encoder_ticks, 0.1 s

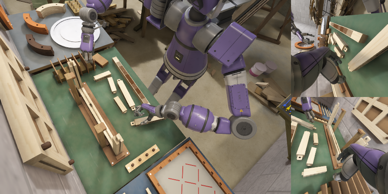R joints 106 98 -111 115 102 -38 -35, 354 -369 183, 0 0 -100, 76 64 0, 46, tips 15 16 124, 24 77 125, 6 77 125, -10 40 66. L joints 56 56 -79 123 41 -32 -47, 372 74 90, 62 -9 -78, 26 96 10, 43, tips 15 -18 124, 23 -76 125, 6 -76 126, -10 -40 66. Torso joints 497. Base. Camera 689 253 927, -45 -26 -85, -70 70 15
3256,3166,787,3357,3210,1618,1651,46,15,16,124,24,77,125,6,77,125,-10,40,66,2683,2690,1146,3445,2517,1685,1510,43,15,-18,124,23,-76,125,6,-76,126,-10,-40,66,497,0,0,2048

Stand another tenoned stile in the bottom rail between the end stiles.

3255,3165,786,3356,3210,1618,1651,46,15,16,124,24,77,125,6,77,125,-10,40,65,2734,2701,1103,3467,2655,1642,1474,43,15,-18,124,23,-76,125,6,-76,125,-10,-40,66,497,0,0,2048
